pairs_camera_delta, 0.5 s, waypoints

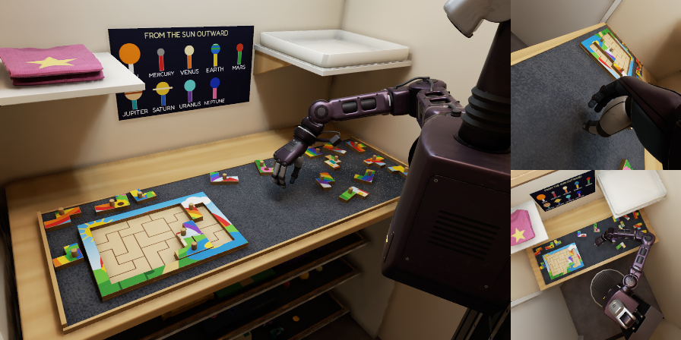R 86 31 991, -6 87 49, -82 24 -52, 21, tips 13 22 105, 20 55 105, 6 56 105, -8 34 55, -18 33 49. Base. Camera 572, 7 -87 -49

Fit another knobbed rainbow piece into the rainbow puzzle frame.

position x=+109 y=-32 z=+83 rotation rx=-0.3 ry=+4.2 rz=+3.2 thumb thumb_x=+0 thumb_y=+0 thumb_z=-1 index index_x=+0 index_y=+0 index_z=+0 middle middle_x=+0 middle_y=+0 middle_z=+0 ring ring_x=+0 ring_y=+0 ring_z=+0 little little_x=+0 little_y=+0 little_z=+0 | base forward=+0 left=+0 turn_left=+0.0
